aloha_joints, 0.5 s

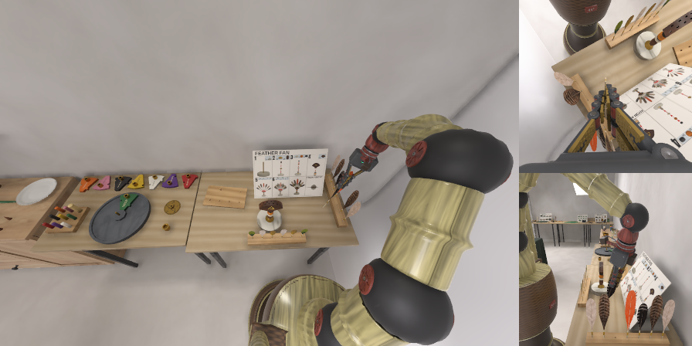R joints 15 20 23 82 10 72 -4, 572 -100 263, -23 24 -95, 29 94 17, 0. Torso joints 254. Base. Camera 53 203 939, 61 11 -79, 17 -98 0
[0.270, 0.341, 0.409, 1.429, 0.178, 1.250, -0.076, 0.00, 0.254, 0.000, 0.000, 0.000]

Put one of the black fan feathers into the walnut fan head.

[0.304, 0.363, 0.394, 1.436, 0.337, 1.401, 0.147, 0.00, 0.254, 0.000, 0.000, 0.000]
